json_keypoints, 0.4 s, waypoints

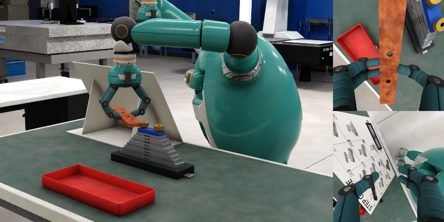R 321 -45 328, -1 0 -100, -94 -35 1, 40, tips 0 -29 145, 12 28 146, -12 28 147. L 436 482 183, 0 0 -100, -98 -18 0, 29, tips 0 24 129, 12 -22 131, -12 -22 131. Base. Camera 501 1845 499, -13 -97 -21, -99 13 1
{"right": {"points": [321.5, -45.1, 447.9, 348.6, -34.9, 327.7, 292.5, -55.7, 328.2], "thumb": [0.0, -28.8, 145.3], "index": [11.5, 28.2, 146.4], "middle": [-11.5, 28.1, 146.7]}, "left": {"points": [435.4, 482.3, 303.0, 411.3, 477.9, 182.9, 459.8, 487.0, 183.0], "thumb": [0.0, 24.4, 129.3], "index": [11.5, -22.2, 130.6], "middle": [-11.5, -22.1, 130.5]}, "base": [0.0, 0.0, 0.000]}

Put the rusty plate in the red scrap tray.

{"right": {"points": [320.1, -44.8, 448.3, 347.6, -34.7, 328.1, 291.0, -55.6, 328.6], "thumb": [0.0, -28.9, 145.2], "index": [11.5, 27.6, 146.2], "middle": [-11.5, 28.1, 146.6]}, "left": {"points": [433.6, 482.5, 305.2, 417.1, 479.5, 185.1, 451.4, 485.9, 185.3], "thumb": [0.0, 1.7, 113.5], "index": [11.5, -2.6, 120.7], "middle": [-11.5, -2.4, 120.6]}, "base": [17.2, -29.5, -0.127]}
